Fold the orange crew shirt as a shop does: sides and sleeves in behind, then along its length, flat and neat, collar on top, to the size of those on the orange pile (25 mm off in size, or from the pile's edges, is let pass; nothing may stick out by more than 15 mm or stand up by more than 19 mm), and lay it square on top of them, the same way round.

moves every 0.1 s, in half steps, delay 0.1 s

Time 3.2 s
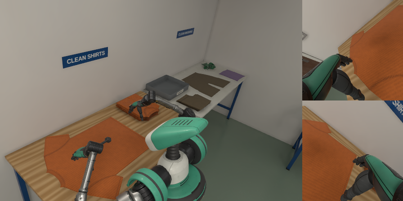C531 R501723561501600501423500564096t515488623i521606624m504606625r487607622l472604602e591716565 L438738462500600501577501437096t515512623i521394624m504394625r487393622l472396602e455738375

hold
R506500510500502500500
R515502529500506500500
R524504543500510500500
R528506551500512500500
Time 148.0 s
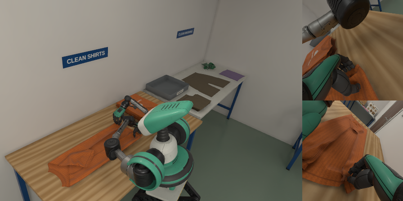C531 R467784613500600500437500423000t516537624i523552626m503552626r488547622l472549609e549754592 L510786588500600500436500423049t515486624i521421626m504421626r488420622l472419609e471734489

L497512495
hold
hold
L497504495t500497501i500503500m500503500r500503500l500503500
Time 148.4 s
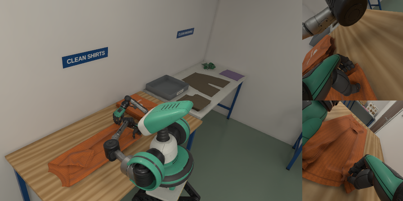C531 R468783613500600500437500423000t516537624i523552626m503552626r488547622l472549609e549754592 L509788587500600500436500423050t515485624i521421626m504420626r488420622l472419609e471735488

L495504495t500494501i500505500m500505500r500505500l500505500
L494504492i500506500m500505500r500505500
Lt501495500i500506500m500505500r500505500l500505500
R500500500 L495504495t501495500i500506500m500505500r500505500l500505500
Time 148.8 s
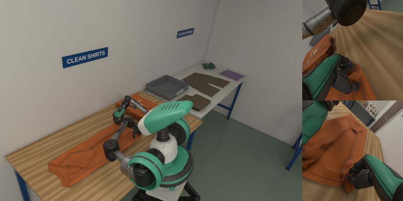C531 R468784613500600500437500423000t516537624i523552626m503552626r488547622l472549609e549754592 L508788586500600500436500423041t514481625i521425626m504424626r488424622l472423609e470736487

L495504495t501495500i500506500m500505500r500505500l500505500
L494504492i500506500m500505500r500505500l500505500
L496504493t500495500i500507500m500505500r500505500l500505500
L496504493t500495500i500507500m500505500r500505500l501505500
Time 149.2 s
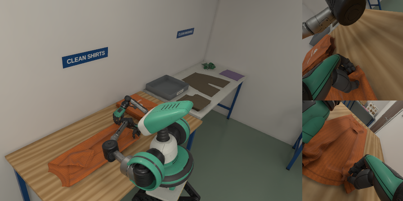C531 R468784613500600500437500423000t516537624i523552626m503552626r488547622l472549609e549754592 L508788585500600500437500423030t515476625i521432626m504430625r488431622l472429609e469736486

L495504495t501495500i500507500m500505500r500505500l501506500
L493504494t501495500i500507500m500505500r500505500l500505500
L494504492t501495500i500508499m500506500r500505500l500505500
L496504493t500494500i500509499m500506500r500505500l500505500
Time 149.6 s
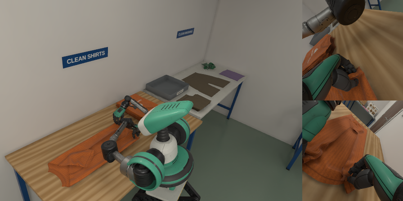C531 R468784613500600500437500423000t516537624i523552626m503552626r488547622l472549609e549754592 L507788584500600500437500423018t515471625i521439626m504436626r488437622l473436609e468736485

L496504493t500493499i500508499m500506499r500505500l500505500
L495504495t500493499i500507499m500506499r500506500l500505500
L493504494t501493499i500508498m500506499r500506500l500505500
Lt500497499m500506499r500506500l500505500
